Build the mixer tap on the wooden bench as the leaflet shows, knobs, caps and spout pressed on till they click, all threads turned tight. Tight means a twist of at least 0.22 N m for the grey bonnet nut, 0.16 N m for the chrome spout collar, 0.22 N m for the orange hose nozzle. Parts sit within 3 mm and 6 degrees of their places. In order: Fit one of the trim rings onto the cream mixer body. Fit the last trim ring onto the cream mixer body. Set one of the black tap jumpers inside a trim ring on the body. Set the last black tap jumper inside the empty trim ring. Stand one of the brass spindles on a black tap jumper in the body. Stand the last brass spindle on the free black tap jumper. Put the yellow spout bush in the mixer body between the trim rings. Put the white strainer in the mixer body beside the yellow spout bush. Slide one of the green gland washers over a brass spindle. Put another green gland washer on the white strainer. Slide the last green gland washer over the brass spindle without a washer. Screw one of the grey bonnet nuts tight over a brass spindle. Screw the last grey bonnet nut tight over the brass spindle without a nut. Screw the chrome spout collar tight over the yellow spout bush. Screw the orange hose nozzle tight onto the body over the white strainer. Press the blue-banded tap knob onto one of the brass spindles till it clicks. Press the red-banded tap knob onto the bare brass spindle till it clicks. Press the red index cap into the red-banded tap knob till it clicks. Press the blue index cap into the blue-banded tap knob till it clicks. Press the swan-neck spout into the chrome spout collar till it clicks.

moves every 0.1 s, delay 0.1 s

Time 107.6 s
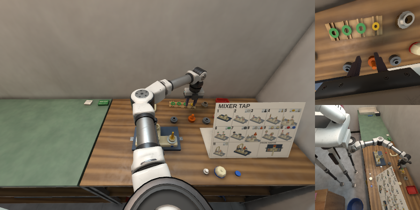C545 R553641394500600500600500502038e487579334 E511545

R522517539
R515517527
R508517515
R501513506
R500506502
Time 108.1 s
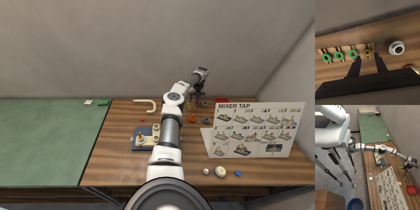C545 R563651411500600500600500502038e516584334 E511545

R500501501501500499500
hold
R499501500500500500500
hold
hold
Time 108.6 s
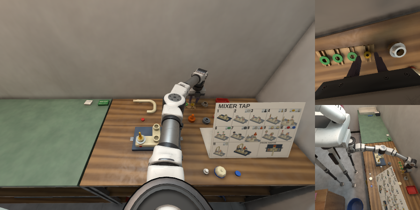C545 R563651411501600501600499502038e515585334 E511545

R500503500
R499507499
R499510498
R499511498
R500508499
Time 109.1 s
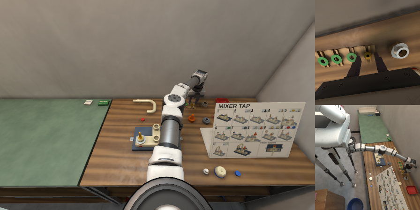C545 R563654410501600501600499502038e514586334 E511545

hold
hold
R500500500500500500462
hold
hold
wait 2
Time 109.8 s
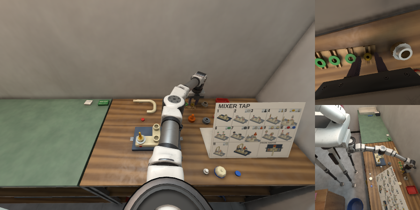C545 R563656410501600501600499502028e514587334 E511545

hold
hold
hold
R500492500
R498484498
R489481488
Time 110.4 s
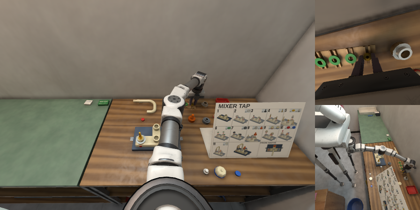C545 R563654410501600501600499502022e513585335 E511545

R479483476
R470486467
R466489461e433499493
R465490458
R465490458
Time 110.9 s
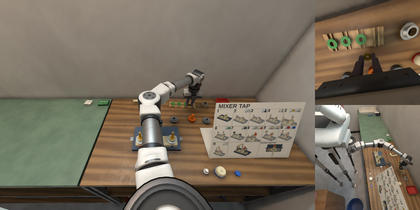C545 R550646395501600502600499502022e480583333 E511545

R465490458
R464490458
R464490458
R465490458
R465491458
